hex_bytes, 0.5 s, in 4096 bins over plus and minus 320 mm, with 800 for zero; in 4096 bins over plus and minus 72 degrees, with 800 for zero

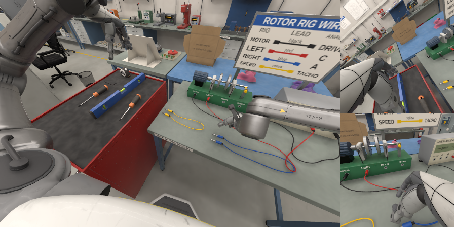R 281 488 378, -39 83 40, 83 13 55, 10, tips 17 32 123, 18 69 124, 7 47 80, -11 43 71. L -206 176 514, 0 100 0, -28 0 -96, 104, tips 9 10 133, 25 -112 135, 6 -113 135, -11 -113 131. Base. Camera 565, 0 74 67, 100 0 0

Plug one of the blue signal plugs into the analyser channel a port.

5F17407368FC78251FE848008008008008008008008008008008008008058017FE800800800000800800800800800800800800800800800800800800800
